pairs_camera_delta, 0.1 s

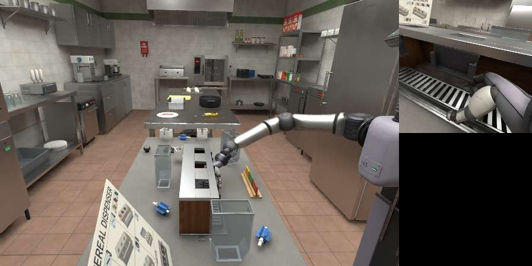R 46 226 947, 0 93 -37, -100 -2 -3, 43, tips 13 1 104, 13 77 105, 5 37 62, -9 34 55. Base. Camera 563, 2 -94 -33

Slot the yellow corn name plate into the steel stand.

position x=+1 y=-7 z=-4 grip=-1 thumb thumb_x=+0 thumb_y=+0 thumb_z=+0 index index_x=+0 index_y=+0 index_z=+0 middle middle_x=+0 middle_y=+0 middle_z=+0 ring ring_x=+0 ring_y=+0 ring_z=+0 | base forward=+0 left=+0 turn_left=+0.0
